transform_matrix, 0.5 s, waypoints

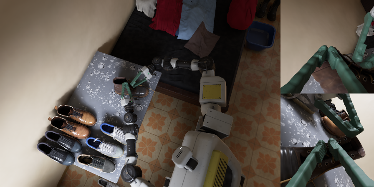R 692 -423 130, 47 86 -19, 47 -6 88, 6. L 734 -385 188, 53 -85 8, -57 -42 -70, 0. Camera 352 135 1540, 17 -34 -93, -93 -38 -4
right matrix: -0.748 0.469 0.470 0.692 0.502 -0.062 0.862 -0.423 0.433 0.881 -0.189 0.130; gripper: 0.006
left matrix: -0.630 -0.571 0.526 0.734 -0.323 -0.423 -0.847 -0.385 0.706 -0.704 0.082 0.188; gripper: 0.000

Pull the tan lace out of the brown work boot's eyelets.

right matrix: -0.808 0.306 0.504 0.705 0.491 -0.122 0.862 -0.426 0.326 0.944 -0.052 0.133; gripper: 0.008
left matrix: -0.623 -0.577 0.528 0.735 -0.336 -0.412 -0.847 -0.385 0.707 -0.705 0.063 0.177
